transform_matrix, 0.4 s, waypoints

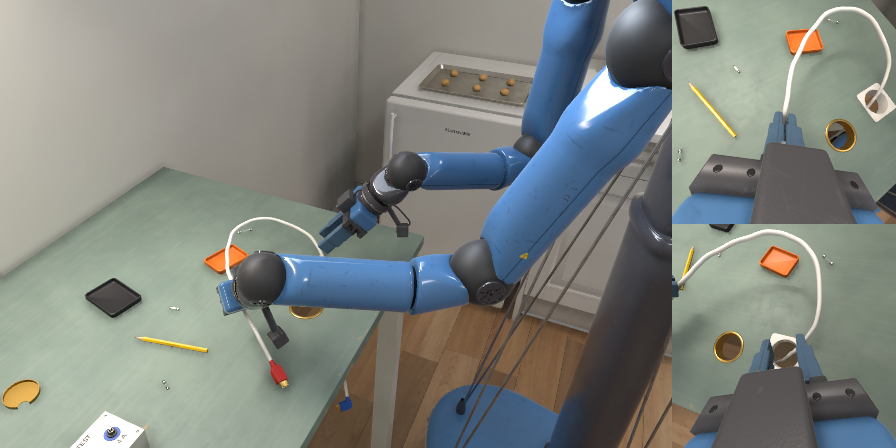R 509 -9 74, 67 8 -74, 12 -99 0, 34. L 629 197 74, 38 -55 -75, -83 -56 -1, 6. Base. Camera 342 918 772, 13 -81 -57, -99 -16 0
right matrix: 0.730 0.124 0.673 0.509 0.091 -0.992 0.083 -0.009 0.678 0.001 -0.735 0.074; gripper: 0.034
left matrix: 0.417 -0.826 0.379 0.629 -0.617 -0.564 -0.549 0.197 0.667 -0.005 -0.745 0.074; gripper: 0.006
base: 0.000 0.000 0.000

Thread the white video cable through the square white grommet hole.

right matrix: 0.846 0.125 0.518 0.509 0.105 -0.992 0.067 -0.048 0.523 -0.002 -0.853 0.121
left matrix: 0.242 -0.946 0.214 0.601 -0.766 -0.322 -0.557 0.205 0.596 -0.029 -0.803 0.065; gripper: 0.000
